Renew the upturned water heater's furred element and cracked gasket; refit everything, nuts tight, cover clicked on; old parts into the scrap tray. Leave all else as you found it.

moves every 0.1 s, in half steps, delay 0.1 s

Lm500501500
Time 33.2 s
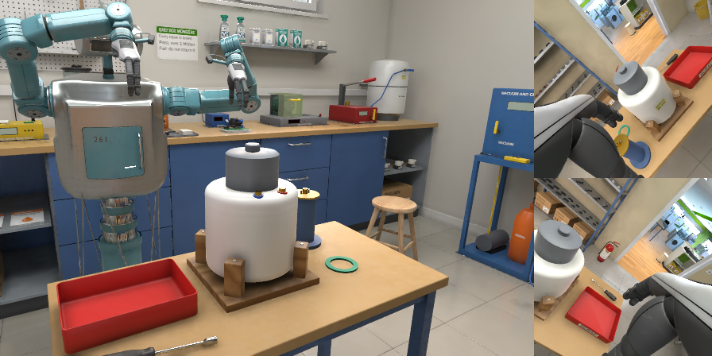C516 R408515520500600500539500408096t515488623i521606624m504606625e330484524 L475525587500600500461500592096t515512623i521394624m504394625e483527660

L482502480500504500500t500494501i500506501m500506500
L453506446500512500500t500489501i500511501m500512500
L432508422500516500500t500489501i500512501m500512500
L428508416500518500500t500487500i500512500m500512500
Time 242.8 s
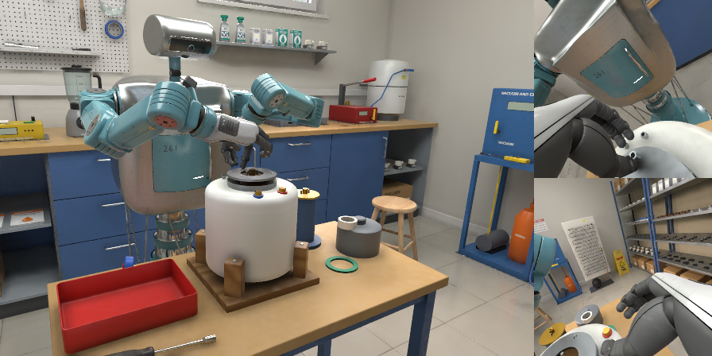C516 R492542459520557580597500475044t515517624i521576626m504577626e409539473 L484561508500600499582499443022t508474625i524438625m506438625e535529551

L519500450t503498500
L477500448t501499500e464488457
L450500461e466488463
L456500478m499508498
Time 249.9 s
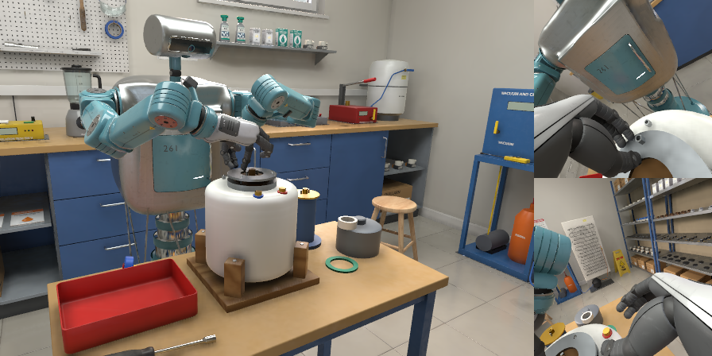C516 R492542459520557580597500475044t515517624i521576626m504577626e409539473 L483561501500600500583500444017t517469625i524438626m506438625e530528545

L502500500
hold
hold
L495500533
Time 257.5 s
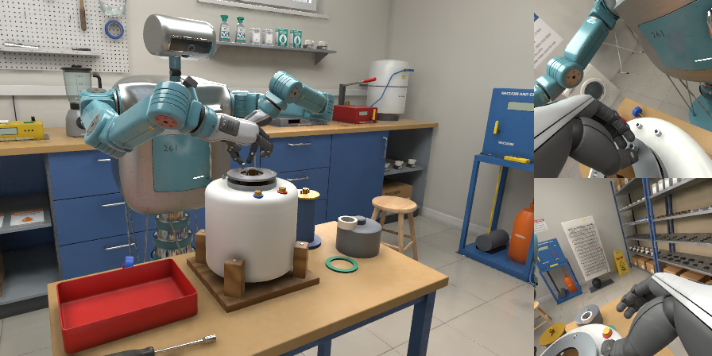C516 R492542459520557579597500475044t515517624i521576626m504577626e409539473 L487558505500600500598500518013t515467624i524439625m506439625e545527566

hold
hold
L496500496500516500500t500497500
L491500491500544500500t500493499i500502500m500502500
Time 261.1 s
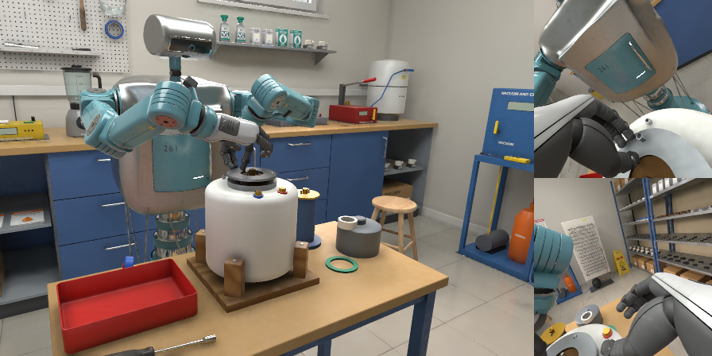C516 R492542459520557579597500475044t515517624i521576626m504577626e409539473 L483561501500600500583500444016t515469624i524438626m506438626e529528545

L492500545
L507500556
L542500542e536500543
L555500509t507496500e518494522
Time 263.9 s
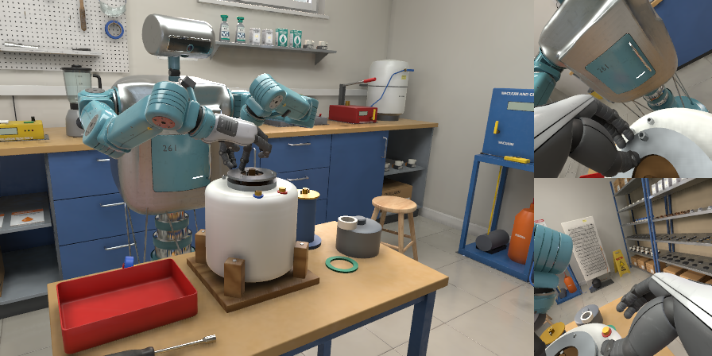C516 R491542459520557580597500475044t515517624i521576626m504577626e409538473 L482561500500600500582500443015t515469625i524437626m506439625e529529545

Lm500499500
hold
L500500498
hold
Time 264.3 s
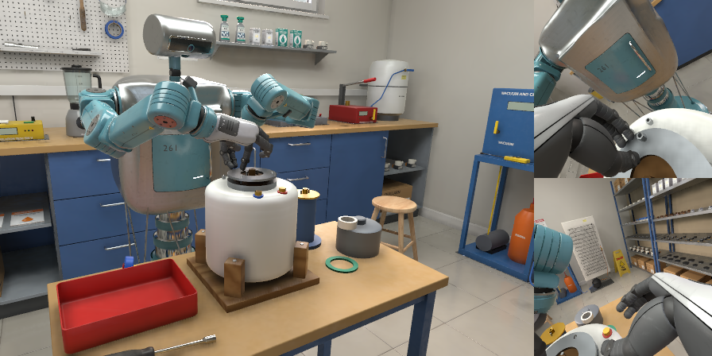C516 R492542459520557580597500475044t515517624i521576626m504577626e409538473 L483561500500600500583500444016t515469625i524438626m506438625e529529545

hold
hold
L510500521
L520500538500496500500e533500533
L521500528500474500500e540500544
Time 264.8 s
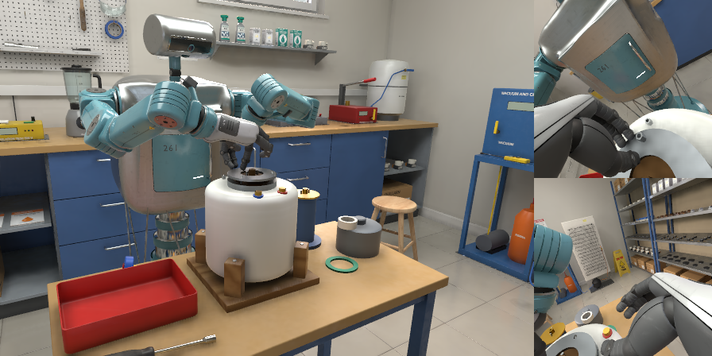C516 R492542459520557580597500475044t515517624i521576626m504577626e409538473 L483561502500600500583500444016t515469625i524438626m506438625e530529546

L513500509500454500500t500496500i500504500m500503500e536500543
L506500499500464502500t500494500i500506500m500505500
L502500498500486502500i500506500
Lt500494500i500506500m500505500
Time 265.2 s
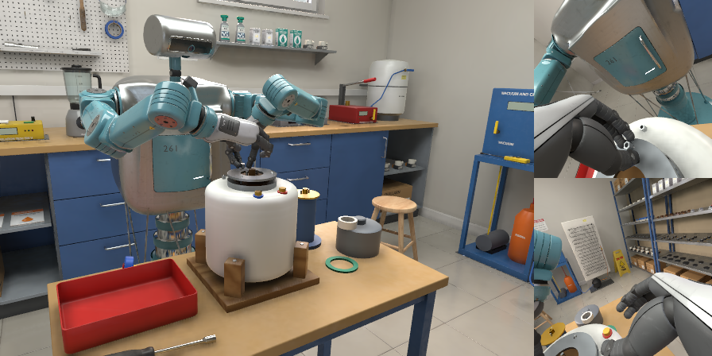C516 R492542460520557579597500475044t515517624i521576626m504577626e409539473 L487561505500600500593500464011t515466625i524440626m506440625e538529554

Lt500495500i500502500m500499500
Lt500495500i500501499
Lt500498499i499504499m500502499
Lt500495498i499506498m500505499
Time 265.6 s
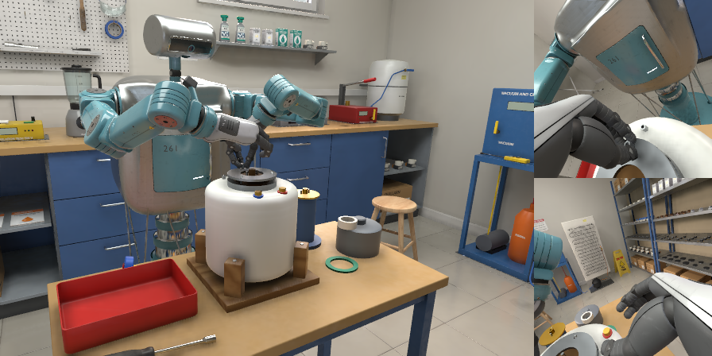C516 R492542460520557579597500475044t515517624i521576626m504577626e409539473 L487561505500600500594500465004t515461625i524443626m506441625e538529554

Lt501492496i498508498m500507498
Lt501491496m500504498
L500500500500494500500t500492497m500503499
L500500500500464500500t500494498i499506498m500502499
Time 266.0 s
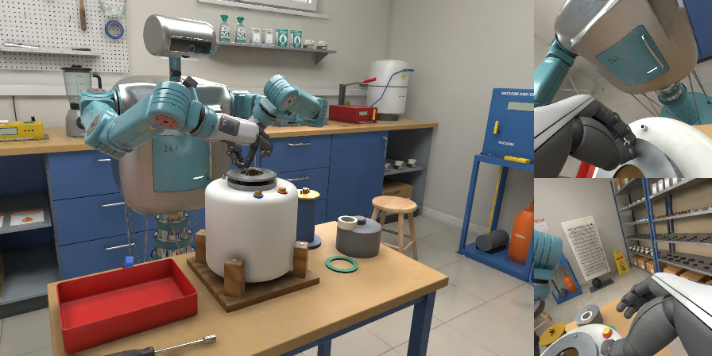C516 R492542460520557579597500475044t515517624i521576626m504577626e409539473 L487561505500600500593500464001t516460624i524445626m507445625e538529554

L500500502500434498500
L500498502500426500500
L500494500500436502500t502493498e527488550
L500486500500462502500
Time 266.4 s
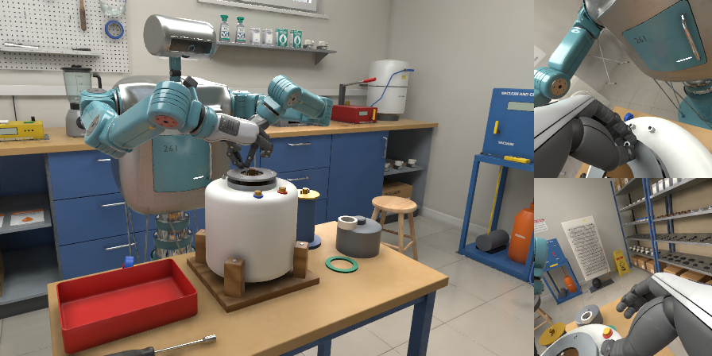C516 R492542460520557579597500475044t515517624i521576626m504577626e409539473 L487561505500600500600500507001t513461624i524446625m507443625e543529562

L500480500t504492498i499503499m499505498
L500484498t504491498
Lt501495498i499502499
Li499503499
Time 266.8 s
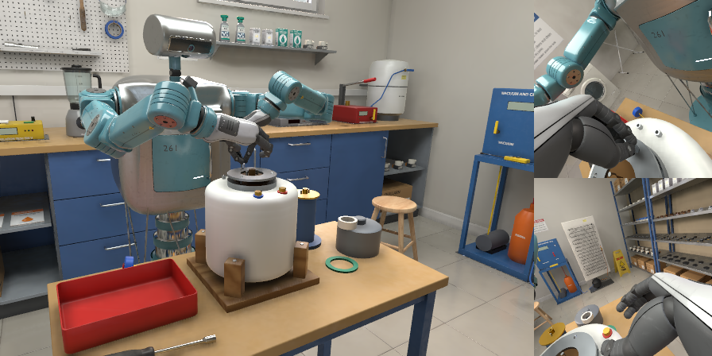C516 R492542459520557580597500475044t515517624i521576626m504577626e409539473 L486558505500600500598500518000t516456623i524448625m506446624e545527566

Lt500496498
Lt501495499i499504499
hold
hold
L502500500t501498499i499502499m500501500
Lt501500500i500501500m500500501
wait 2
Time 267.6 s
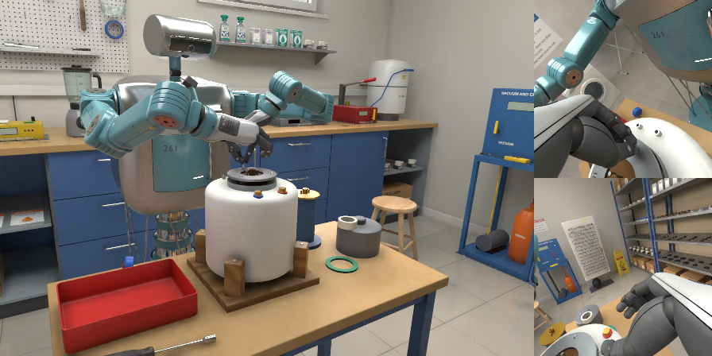C516 R492542460520557579597500475044t515517624i521576626m504577626e409539473 L487558505500600500598500518000t515457623i524448625m506446625e545527566

Li499502499
hold
Lt501500500i500501500
Lt500505500i500496500m500495500
Lt500511501i501491500m500491500
Lt500512500i500488500m500491500
Li500492500
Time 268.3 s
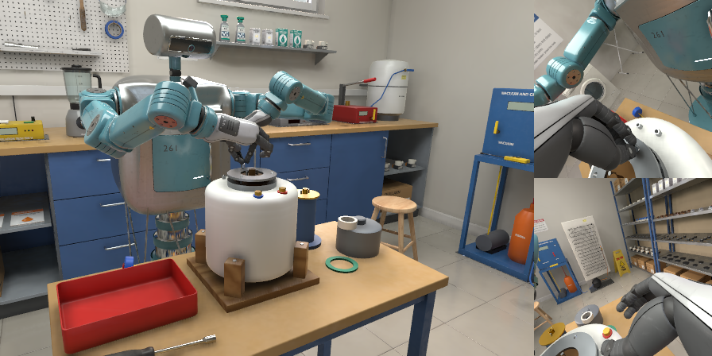C516 R492542459520557579597500475044t515517624i521576626m504577626e409539473 L487558505500600500598500518002t515461624i524445625m506443625e545527566

Lt500504500
Li500499500
Li500501500
L496500496500518500500t500499500m500501500
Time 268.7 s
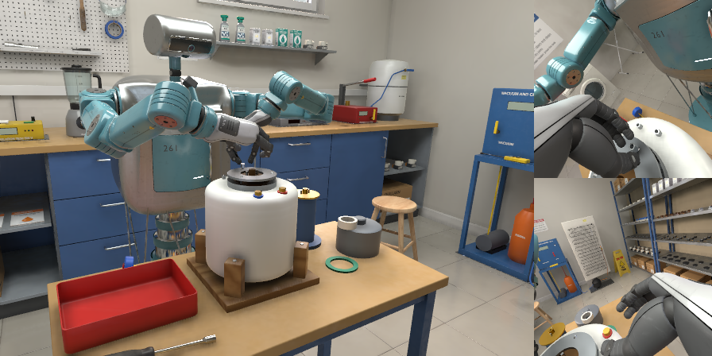C516 R492542459520557579597500475044t515517624i521576626m504577626e409539473 L487558505500600500598500518018t515470624i524437625m506437625e545527566

L491500489500548500500
L489500485500566500500
L486500483500572500500
L487502485500570500500e449494433
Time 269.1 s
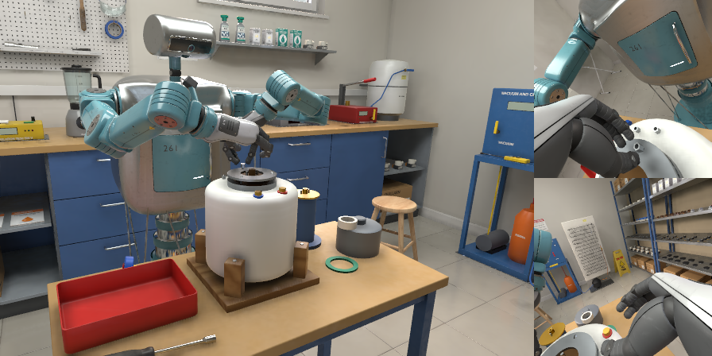C516 R492542459520557579597500475044t515517624i521576626m504577626e409539473 L485558503499600500599501483016t515469624i524438625m506438625e540528558

L489502485500566498500e448490439
L491508489500548498500e460496456
L495518494500526500500e480504480
L500518500498510500500e495506494
